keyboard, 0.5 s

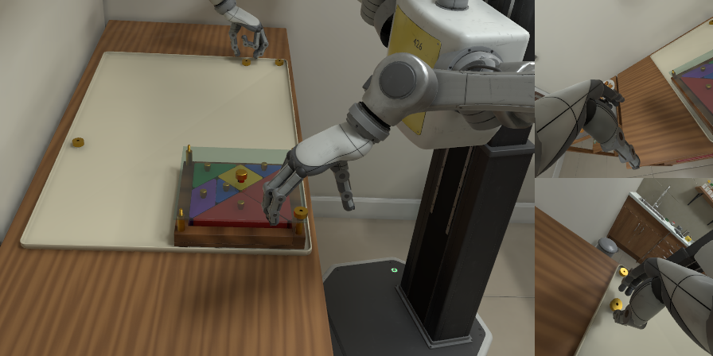R -15 766 1754, 0 100 0, 100 0 -2, 37, tips 14 24 134, 25 77 135, 7 78 135, -11 43 71. L 99 576 767, 0 100 0, 97 0 24, 104, tips 9 10 133, 25 -112 135, 6 -113 135, -11 -113 131. Base. Camera 810, 3 57 82, 100 -6 0

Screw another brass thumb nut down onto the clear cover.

R> f6 s2 x1
